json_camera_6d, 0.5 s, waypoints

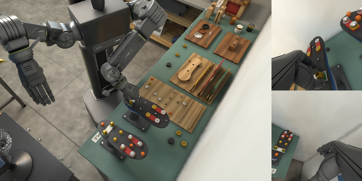R -293 -5 645, -2 55 83, 52 71 -46, 81, tips 13 -10 103, 18 89 104, 3 90 105, -11 90 102, -24 88 86. L -21 55 943, -1 55 84, -95 -26 16, 11, tips 12 -22 105, 12 -55 105, 5 -37 62, -8 -34 55, -18 -33 50. Base. Camera 1015, 2 -55 -83
{"right": {"position": [-0.293, -0.005, 0.645], "rotation": [0.852, -0.430, 0.300, 0.524, 0.714, -0.464], "gripper": 0.081, "thumb": [0.013, -0.010, 0.103], "index": [0.018, 0.089, 0.104], "middle": [0.003, 0.090, 0.105], "ring": [-0.011, 0.090, 0.102], "little": [-0.024, 0.088, 0.086]}, "left": {"position": [-0.021, 0.055, 0.943], "rotation": [-0.306, 0.793, -0.527, -0.952, -0.263, 0.157], "gripper": 0.011, "thumb": [0.012, -0.022, 0.105], "index": [0.012, -0.055, 0.105], "middle": [0.005, -0.037, 0.062], "ring": [-0.008, -0.034, 0.055], "little": [-0.018, -0.033, 0.050]}, "base": [0.000, 0.000, 0.000]}

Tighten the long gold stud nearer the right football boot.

{"right": {"position": [-0.293, -0.005, 0.645], "rotation": [0.852, -0.430, 0.300, 0.524, 0.715, -0.463], "gripper": 0.081, "thumb": [0.013, -0.010, 0.103], "index": [0.018, 0.089, 0.104], "middle": [0.003, 0.090, 0.105], "ring": [-0.011, 0.090, 0.102], "little": [-0.024, 0.088, 0.086]}, "left": {"position": [-0.022, 0.055, 0.943], "rotation": [-0.348, 0.780, -0.521, -0.937, -0.298, 0.179], "gripper": 0.000, "thumb": [0.015, -0.049, 0.094], "index": [0.017, -0.029, 0.094], "middle": [0.005, -0.037, 0.059], "ring": [-0.008, -0.034, 0.053], "little": [-0.018, -0.033, 0.048]}, "base": [0.000, 0.000, 0.000]}
